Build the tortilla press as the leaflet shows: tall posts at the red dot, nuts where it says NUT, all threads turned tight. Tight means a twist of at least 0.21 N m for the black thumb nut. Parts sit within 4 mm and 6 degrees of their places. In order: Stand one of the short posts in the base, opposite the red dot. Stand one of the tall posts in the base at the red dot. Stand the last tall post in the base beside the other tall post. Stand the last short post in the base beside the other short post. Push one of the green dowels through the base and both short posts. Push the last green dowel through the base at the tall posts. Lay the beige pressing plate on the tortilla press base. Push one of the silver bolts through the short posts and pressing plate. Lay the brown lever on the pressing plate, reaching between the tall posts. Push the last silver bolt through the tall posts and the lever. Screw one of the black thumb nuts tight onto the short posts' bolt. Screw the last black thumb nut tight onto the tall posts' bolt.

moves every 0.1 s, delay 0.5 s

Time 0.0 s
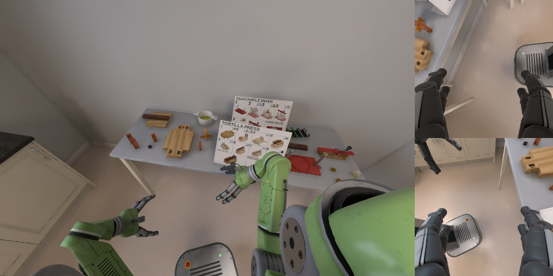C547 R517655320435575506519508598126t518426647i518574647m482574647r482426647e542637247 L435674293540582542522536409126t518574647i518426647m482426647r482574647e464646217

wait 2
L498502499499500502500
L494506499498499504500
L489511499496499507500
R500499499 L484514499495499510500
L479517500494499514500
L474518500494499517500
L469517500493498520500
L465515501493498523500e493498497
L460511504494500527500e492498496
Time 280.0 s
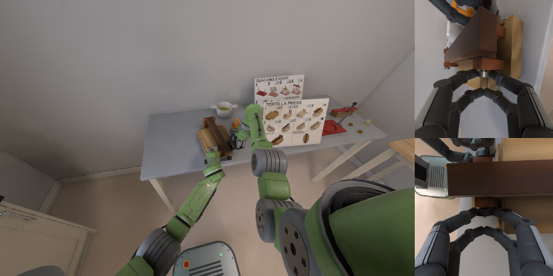C547 R538668385470595490467500594020t518483646i518519646m482506642r482494641e549604314 L507668375503553585518583447019t518517646i518482647m482493643r482507643e463632257

R500501495536499513500t500494500i500506500m500512503r500489503 L499496501466500488500t500506499i500494500m500489502r500511502
R500501496541500514500t500496501m500514504r500487504 L499497502462500486500t500505500i500496500m500487503r500512503
R501501496540500514500i500502501m500513504r500488504 L498497503463500487500i500499500m500489503r500511503
R501501497532501511500i500499500m500508502r500492502 L498497502470501490500t500500501m500493502r500507502
R501501499522501507500r500495501 L498498501480501493500
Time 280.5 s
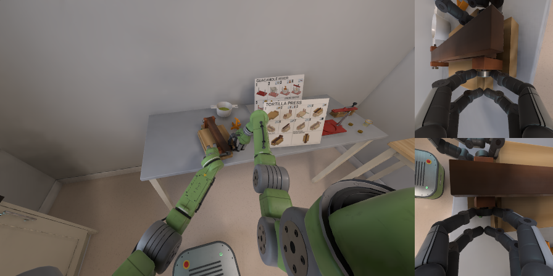C547 R538668385463592513469475592026t518480646i518522646m482508642r482492642e550612304 L507668375507570571524568431023t518519646i518480646m482492642r482508642e464627261

R500500499511500504500t500499500m500503501 L498499499490500496500m500498501r500502501
Re499510497 Le499499506
hold
Re500506500
hold
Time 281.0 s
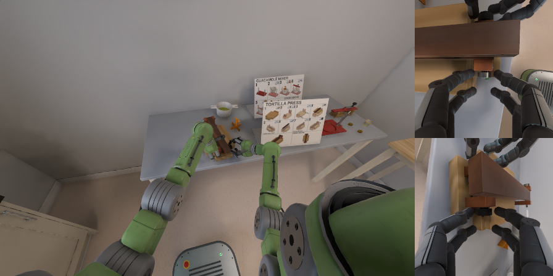C547 R538668385446558561480421558034t518476647i518526647m482523646r482478646e549632274 L507668375525594521532513406032t518524646i518476646m482478646r482522646e466607287

R499500499
hold
hold
R499499500499500499500t500502500i500499500m500498500r500501500 L499499498501500500500t500498500m500502500r500498500
R499499500498500499500t500505500i500496500m500494500r500504500 L499499498502500501500t500495500i500504501m500505500r500495500
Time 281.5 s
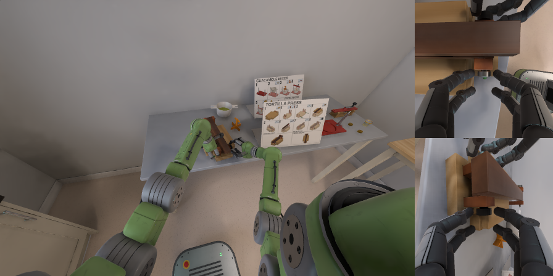C547 R538668386445553565482417553035t518475647i518525646m482525647r482476646e549635271 L507668375527595517532507406031t518523647i518476646m482477647r482523647e466605291

R499498501492500497500 L500499498508499503500t500495500
R499497501484500494500t500505500i500496500m500494500r500504501 L500499498515499505500t500495500i500504500m500505500r500495500
R498496501472500490500t500505500i500496500m500496499r500504500 L500501497526500509500t500499500i500506500m500505500r500495500
R498497501463500487500i500496500m500497500r500504500 L500501496535500512500t500496498i500506498m500505498r500495498
R499496502460500486500t500507498i500491497m500490497r500509497 L500501496537500513500t500485494i500520492m500519492r500481492
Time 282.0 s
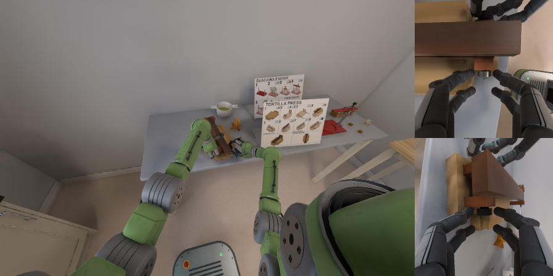C547 R538668386445554564481418554033t518476647i518525646m482524647r482476646e549635271 L507668375527595517532508406030t518522647i518476646m482478647r482522647e466605291

R499497503461500486500t500520491i500472487m500472487r500527487 L500501497536500512500t500476488i500532482m500530483r500470483
R499497502467500488500t500530483i500459476m500461475r500538476 L501500498532500511500t500473486i500538477m500532480r500468480
R499496501474500490500t500524487i500467483m500475484r500525485 L501500497525500508500i500536479m500524485r500476485
R499495500484500494500t500521490i500472487m500483491r500517492 L500499497516501505500t500474487i500535480m500523486r500477486
Rt501518493i500476490m500487494r500513495 L500498497508501502500t500478490i500531484m500519490r500481490
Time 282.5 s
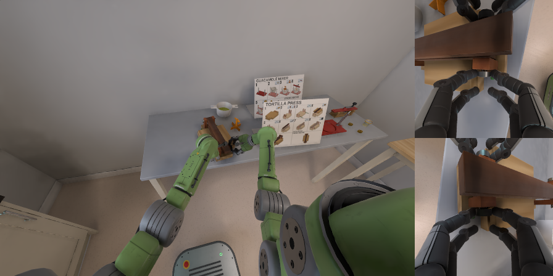C547 R538668386455583533471452583024t518481647i518521647m482517647r482482646e550626287 L507668375513583554529549418020t518518646i518482647m482485646r482515646e465618274

R499496498499500499500t501516493i500478491m500489495r500511496 Lt500484494i500523490m500511495r500489495
Rt501515494i500479492m500490496r500510496 Lt500488496i500518493m500506498r500494498
Rt500512495i500483494m500494497r500506498 Lt500489497i500515495m500504499r500496499
Rt500510496i500485495m500496498r500504498 Lt500488496i500516494m500506498r500495498
R499497499501500501500t500505498i500493498m500498499r500502499 L500499499500500500500t500494498i500508498m500503499r500497499
